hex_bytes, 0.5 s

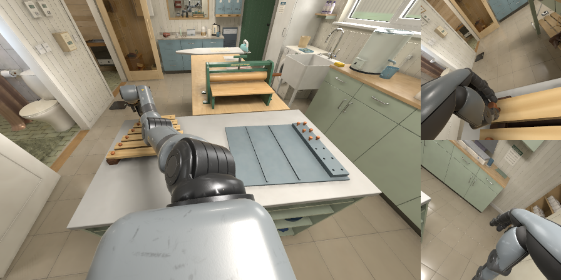R 540 249 -85, 0 100 0, 99 0 12, 96, tips 17 -13 122, 29 106 123, 6 107 125, -18 107 121. L -429 508 737, 0 100 1, 52 0 -86, 8, tips 17 -34 123, 25 -59 124, 6 -58 124, -14 -43 57. Base. Head 83 45. Camera 588, 0 70 71, 100 0 0

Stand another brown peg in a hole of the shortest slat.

800800800800800800000800800800800800800800800800800800800800800800800800800CFB7E591084F80F75982780076A838800800800800800800800800
